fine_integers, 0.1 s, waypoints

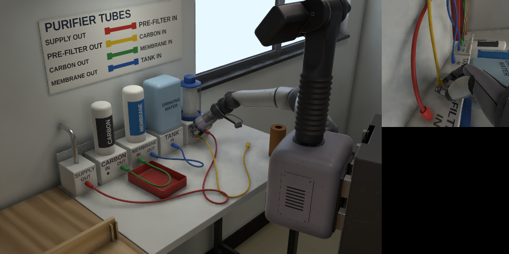R 571 -441 41, 55 -22 -81, 37 93 0, 2, tips 16 30 104, 14 50 104, 6 38 52, -8 37 46. Base. Camera -151 869 767, 45 -79 -42, -87 -49 -1
57138,-44077,4134,4713,24751,-1576,174,1600,2981,10370,1367,5033,10437,563,3797,5229,-847,3678,4620,0,0,0

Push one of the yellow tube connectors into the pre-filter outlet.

56866,-44001,4134,4900,24591,-1578,0,1722,5852,8896,1953,2197,8835,560,3806,5232,-844,3636,4664,26,-23,0
